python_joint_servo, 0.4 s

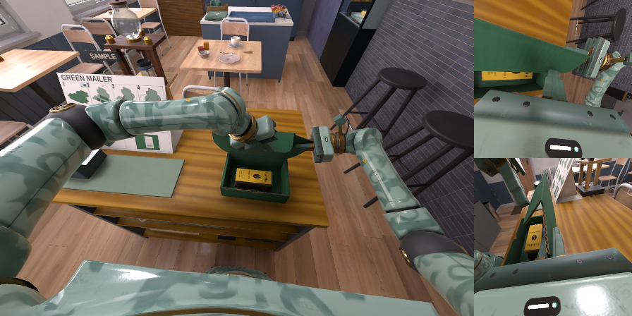R joints 36 30 -20 83 135 -92 -53, 517 -133 949, 5 97 -25, 100 -3 9, 2. L joints 84 25 -83 112 82 -69 110, 464 -59 992, 28 -58 -77, -7 -81 58, 0. Torso joints 318. Base. Head 6 53. Camera 148 7 1346, 60 6 -80, 10 -100 0
right.servo_j([0.630, 0.519, -0.356, 1.448, 2.361, -1.598, -0.921])
right.gripper.move(0.002)
left.servo_j([1.461, 0.429, -1.447, 1.952, 1.426, -1.210, 1.916])
left.gripper.move(0.000)
torso.move(0.318)
base.move(0.000, 0.000, 0.000)
head.move(0.099, 0.920)

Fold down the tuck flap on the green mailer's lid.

right.servo_j([0.632, 0.518, -0.359, 1.443, 2.365, -1.603, -0.919])
right.gripper.move(0.000)
left.servo_j([1.489, 0.630, -1.426, 2.172, 1.506, -1.198, 1.653])
